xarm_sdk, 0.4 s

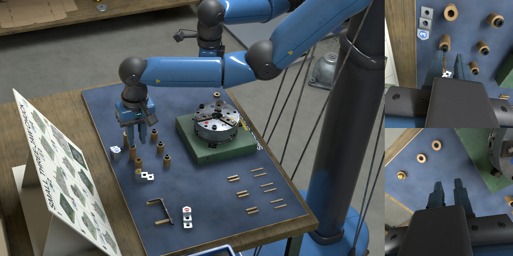R 326 -125 117, 0 1 -100, 43 90 1, 20. L 587 29 89, 0 0 -100, -100 0 0, 22. Base. Camera 933 1249 1250, -29 -69 -66, -93 35 4
right.set_servo_cartesian([325.5, -124.8, 117.0, 179.6, 0.0, 154.4])
right.set_gripper_position(181)
left.set_servo_cartesian([586.9, 29.4, 88.8, 179.7, 0.2, -89.7])
left.set_gripper_position(199)
base.move(0.0, 0.0, 0.0)

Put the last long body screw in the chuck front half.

right.set_servo_cartesian([276.0, -214.8, 73.1, 180.0, 0.0, 150.7])
left.set_servo_cartesian([596.2, 15.5, 85.7, 179.8, 0.0, -89.7])
base.move(0.1, -0.2, 0.0)
